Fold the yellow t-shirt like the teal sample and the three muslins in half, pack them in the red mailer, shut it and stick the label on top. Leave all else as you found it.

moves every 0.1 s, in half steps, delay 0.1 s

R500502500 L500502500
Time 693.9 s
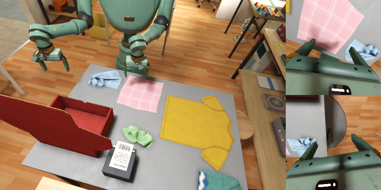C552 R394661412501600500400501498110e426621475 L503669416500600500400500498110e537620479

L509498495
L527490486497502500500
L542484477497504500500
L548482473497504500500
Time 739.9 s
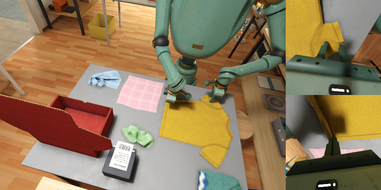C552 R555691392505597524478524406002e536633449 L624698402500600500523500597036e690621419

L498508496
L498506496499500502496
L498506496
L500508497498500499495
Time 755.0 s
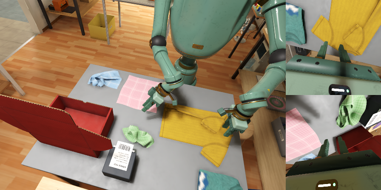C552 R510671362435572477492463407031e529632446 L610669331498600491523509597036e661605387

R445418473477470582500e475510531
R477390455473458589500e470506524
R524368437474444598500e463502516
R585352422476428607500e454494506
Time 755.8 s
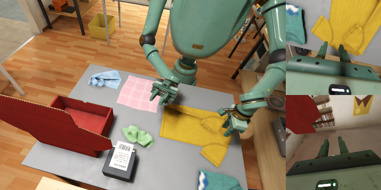C552 R537624340479456413593517469031e512629448 L610669331498600491523509597036e661605387

R664574505511444631500
R614600500512464627500
R569604489510476620500
R536596478508484613500
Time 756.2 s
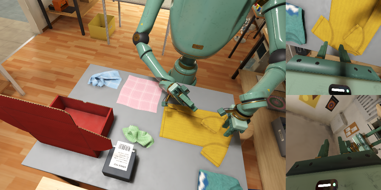C552 R568640340546479414544590502031e506624442 L610668331498600491523509597036e661605387

R514586470505486608500
R503576471504482602500
R492566478504478596500e499474463
R487560487505474592500e504476467
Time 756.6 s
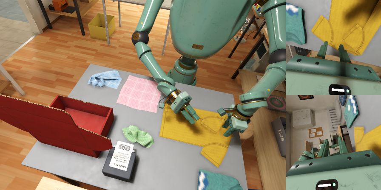C552 R571657334556523420467594505031e506619435 L610668331498600491523509597036e661605387

R485554496507466586500e508480471
R477546502508460582500e510480472
R474540512510454576500e510480472
R470532517510452570500e510478472
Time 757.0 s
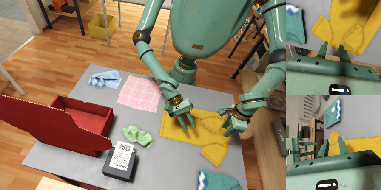C552 R568668333548560436418557491031e508615429 L610668331498600491523509597036e661605387

R468524523511450566500e507476472
R467516525513446560500e509476474
R464508528514444553500e509476474
R465502530515444548500e508478478
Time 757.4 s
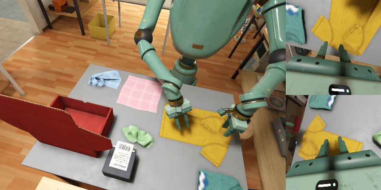C552 R561672338535584458410517459031e510611424 L610669331498600491523509597036e661605387

R464496528514446543500e508478478
R466494526515448538500e508478478
R466490526515450533500e508478481
R467488525516454528500e508480484
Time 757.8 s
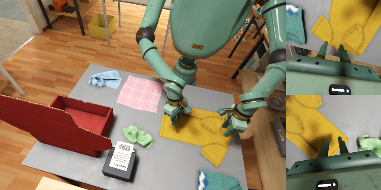C552 R554671344520596479432498427031e512607420 L610669331498600491523509597036e661605387

R469486521514456524500e507482485
R472486518512460520500e504484485
R475484515512466517500e505486488
R479486513510472516500e506488489
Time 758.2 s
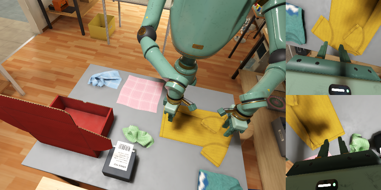C552 R548667348509599493459497409031e513604417 L610669331498600491523509597036e661605387

R482488509508476512500e505488491
R486492507506482508500
R491496505505488507500
R493498505502492504500
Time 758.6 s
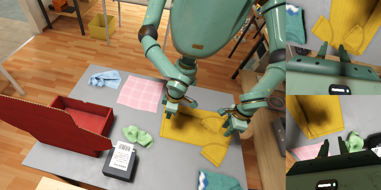C552 R544665350501600499474499403031e514603416 L610669331498600491523509597036e661605387

R497500503502496501500
hold
hold
hold
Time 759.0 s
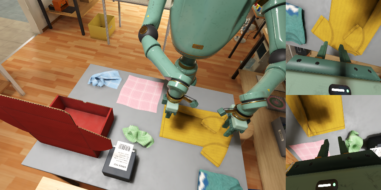C552 R544664350500600500477500403031e514602416 L610669331498600491523509597036e661605387

R497500500
hold
Re494506498 L499500502e507502495
Re491512498 Le508508494
Re488514495 Le511512493
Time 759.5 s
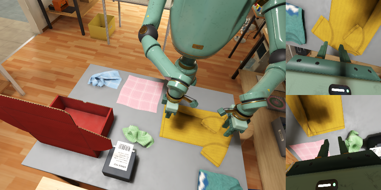C552 R544664350500600500477500403031e514604416 L610668331498600491523509597036e661606387

R500500500e488512495 L500498500e510512490
Re487516494 Le510514490
Re485518493 Le512516489
R499500502e484522492 Le512518489
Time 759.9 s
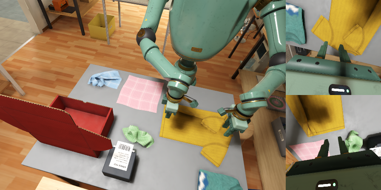C552 R544664350500600500477500403031e511608415 L610668331498600491523509597036e664610385

Re484522492 Le511520486
Re483522489 Le511522486
Re482524488 Le513522485
R499500502500500500500e483524486 Le512524482
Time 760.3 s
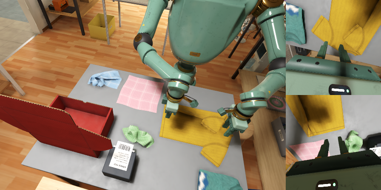C552 R544664350500600500477500403031e508614413 L610668331498600491523509597036e666615383

R500500500e481522485 Le512522482
Re483520483 L499500502e511522480
Re483520483 Le511522480
R500502500500500500500e483518483 Le509520479
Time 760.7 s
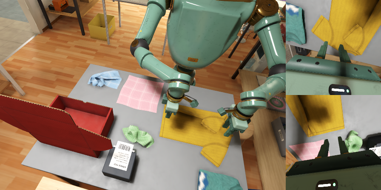C552 R544664350500600500477500403031e504620410 L610668331498600491523509597036e669621379

Re484516482 Le509518479
Re482514480 Le509518479
Re482512480 Le509518479
Re482512480 Le508516478
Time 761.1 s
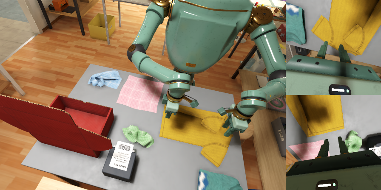C552 R544664350500600500477500403031e500625406 L610668331498600491523509597036e671626375

Re482510480 Le508514478
Re482508480 L500502503e508512478
Re484506482 L500502503e508510478
Re486504483 Le505508481
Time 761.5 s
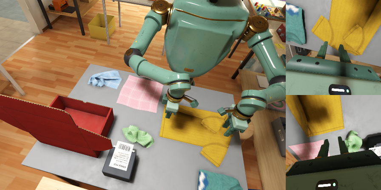C552 R544664350500600500477500403031e497628403 L610668331498600491523509597036e672630371

R499502502e489500485 L499502502e504506483
Re489498488 Le503504487
R499504502e492498491 L499504502e503502487
Re494498492 Le503500490
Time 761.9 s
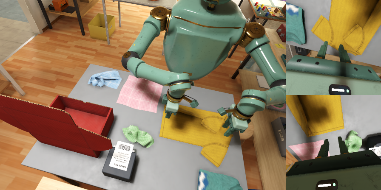C552 R544664350500600500477500403031e495629400 L610668331498600491523509597036e673632368

hold
Re497496495 Le502498494
hold
hold
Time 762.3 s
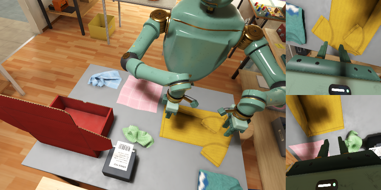C552 R544664350500600500477500403031e494630399 L610668331498600491523509597036e673633367

hold
hold
hold
R498518496 L496516489501500498500
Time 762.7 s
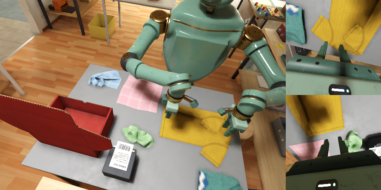C552 R544664350500600500477500403031e494630399 L610668331498600492523509597036e673633367

R499534492 L495528475503500500500
R497548487 L492538465504500498500
R497554485498500499497 L490544458504500498500
R495558481 L488548454503500500500
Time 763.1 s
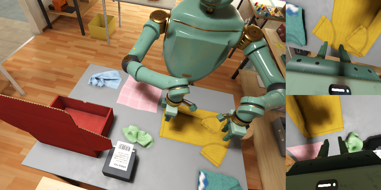C552 R544672347500600501477501403031e497637400 L609674325499600495523506597036e667637367

R497560479 L488550451503500500500
R497560482 L490550453504500498500
R497556485 L490548456504500498500
R497548487e522526505 L489540463503500500500
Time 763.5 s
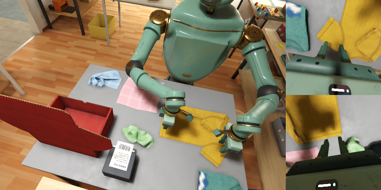C552 R543684343500600500477500403027e501644401 L607685315500600499523501597036e656640366

R499538489e519520502 L491530470
R499522494 L496518483
hold
L498500499
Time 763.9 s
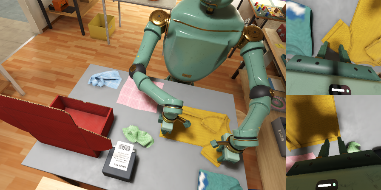C552 R543690341500600500477500403028e504648402 L606690309500600500523500597036e651641366

L500500500500500500500
hold
hold
R497512500 L497512500
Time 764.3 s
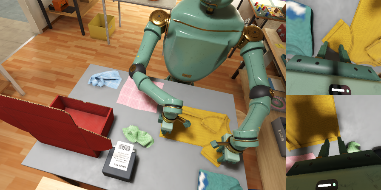C552 R543690341500600500477500403028e504648402 L606690309500600500523500597036e651640366

R497524500 L497524500
R497528500 L498528499
R497526500 L498526499
R499520502 L500520500
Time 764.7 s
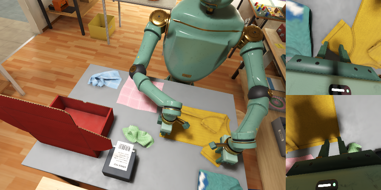C552 R542695341500600500477500403028e505650403 L606695309500600500523500597036e649642366

R499516502500500500500 L499516502
R500514503 L500512500
R499512502 L499510502
R499508502 L499508502
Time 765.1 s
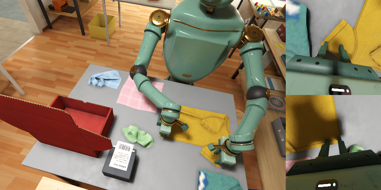C552 R542698341500600500477500403027e505651403 L606698309500600500523500597036e649643367

hold
hold
L499504502
R499506502500500500496 L499506504500500500495
hold
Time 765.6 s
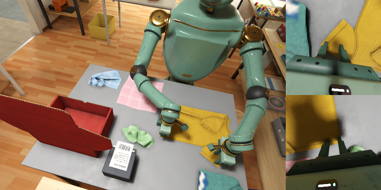C552 R542698341500600500477500403027e505651403 L606698309500600500523500597036e649643367

R500506503500500500496 L499506504500500500493
hold
R499506504500500500497 L500506503500500500496
R501506506 L501506506
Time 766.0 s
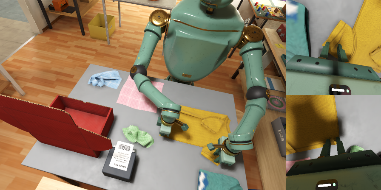C552 R542698341500600500477500403017e505651403 L606698309500600500523500597022e649644367

R501506506500500500497 L501506506501500498496
L502506504
R499506504500500500496 L502506504500500500495
hold
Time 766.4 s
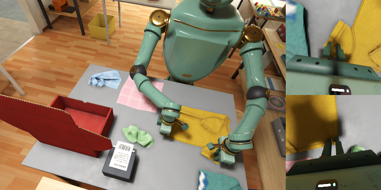C552 R543698341500600500477500403010e505651404 L606698310500600500523500597013e650644367

R499506504500500500497 L502506504500500500496
R499506504 L501506506
R499506504 L501506506501500498497
R499506504
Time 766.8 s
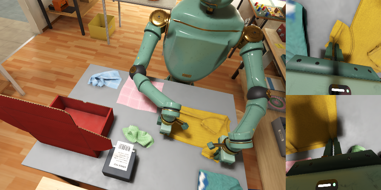C552 R543698342500600499477499403006e504652404 L606698311500600500523500597005e651644367

R499506504 L500506503
R499506504 L501506506
R499506504
R499506504
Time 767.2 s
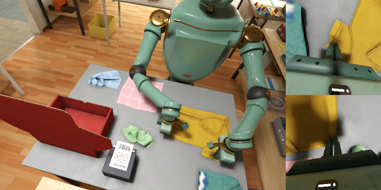C552 R543698342500600499477499403006e504652404 L606698311500600500523500597004e651645367

hold
hold
hold
R499502504496500502500 L502490510496498502500
R499496507490500502500 L504474517490498502500
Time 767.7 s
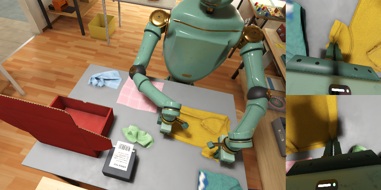C552 R543698343500600499477499403006e504652404 L606698311500600500523500597004e653645368

R500490510489500501500 L506464521487500503500
R501488511490500502500 L507464524489500501500
R501490511489500504500 L507468526490500502500
R503492513487500503490 L507470529490500502500
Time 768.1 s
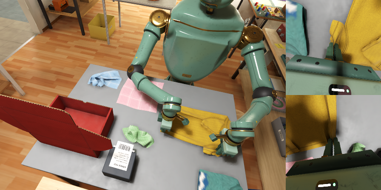C552 R543695344498600491477491403006e500653407 L607691316498600490523510597004e663645369

R501490514489500501500 L509472533490500502500
R501490514490500502500 L509474536490500502500
R503492515490500502500 L509476536490500502500
R503494515487500503500 L510478539490500502500
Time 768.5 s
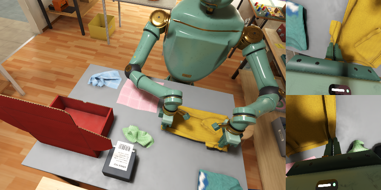C552 R544693347496598483477482404005e497654409 L609684323496598482523518596004e672645371

R503494515487500503500 L510482542490500502500
R502496517489500504500 L510486542490500502500
R502496517490500502500 L511490543490500502500
R503498518489500501500 L511494543489500501500
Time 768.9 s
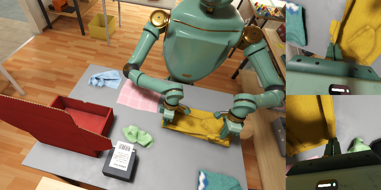C552 R545691351494596474478474406004e494655412 L612680331494597474522526594004e680644374

R503500518487500503500 L511498543489500501500e529504518
R502500517489500504500 L510502544490500502500
R503500515489500504500 L510504542489500504500
R503504515489500504500 L510508542489500504500
